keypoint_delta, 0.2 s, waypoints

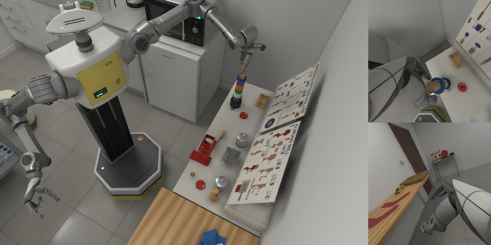R -618 1118 333, 73 49 -47, -51 -7 -86, 48, tips 11 7 134, 16 95 136, 7 47 80, -11 44 71. L 327 967 1050, -16 91 -39, -35 -42 -84, 29, tips 14 -20 134, 16 -82 136, 7 -47 80, -11 -43 71. Base. Camera 2064, -1 81 58, 100 1 0

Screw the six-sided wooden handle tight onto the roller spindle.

R500500500500500500500500500t500500500i500500500m500500500r500500500 L500500500501502503498498496t500500500i500502500m500500499r500500500 B500500500
